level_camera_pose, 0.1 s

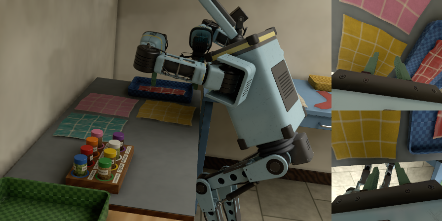R 208 591 1955, 1 100 0, -6 0 100, 41. L 2 592 1946, -2 100 0, -5 0 100, 41. Base. Camera 720, 4 35 94, 99 -11 0
R552648739501600500494500600041 L500648737498600500495500600041 B500500500

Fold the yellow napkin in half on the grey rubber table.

R552648739501600499494501600041 L501648737498600500495500600041 B461520529
